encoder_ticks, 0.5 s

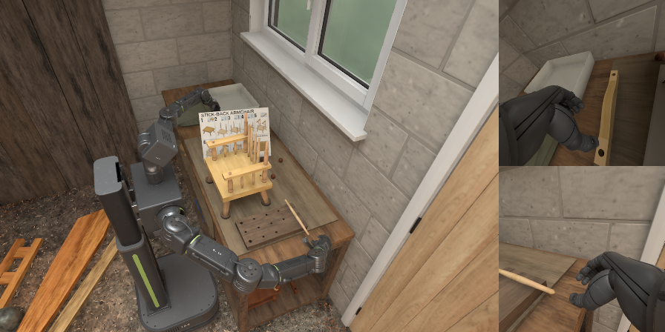R joints 74 56 -86 59 147 -38 -24, 655 -328 92, 9 68 -73, 99 5 16, 23, tips 13 22 104, 17 57 105, 3 57 105, -10 58 102, -23 60 92. L joints 107 71 -112 40 100 -58 16, 515 694 171, 6 -20 -98, -71 -70 10, 52, tips 13 -7 104, 17 -72 105, 3 -72 105, -10 -72 102, -23 -74 92. Torso joints 578. Base. Camera 63 -904 1243, 29 67 -68, 92 -38 2
2889,2684,1065,2719,3719,1611,1772,23,13,22,104,17,57,105,3,57,105,-10,58,102,-23,60,92,3269,2856,777,2502,3187,1387,2227,52,13,-7,104,17,-72,105,3,-72,105,-10,-72,102,-23,-74,92,578,0,0,2048

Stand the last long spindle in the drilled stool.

2669,2573,1364,2643,3838,1526,1661,24,12,21,105,17,58,105,3,58,106,-11,58,102,-23,60,92,3269,2857,777,2503,3187,1388,2227,52,13,-7,104,17,-72,105,3,-72,105,-10,-72,102,-23,-74,92,578,0,0,2048
